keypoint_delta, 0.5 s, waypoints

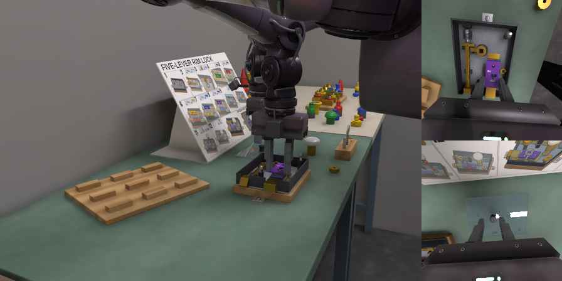R 136 311 1093, 0 100 0, 46 0 89, 34. L 141 301 814, 0 100 0, 89 0 -47, 29. Base. Camera 1208, -1 28 96, 100 2 0

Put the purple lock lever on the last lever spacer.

R500500500 L498507500477500514529500488 B500500500
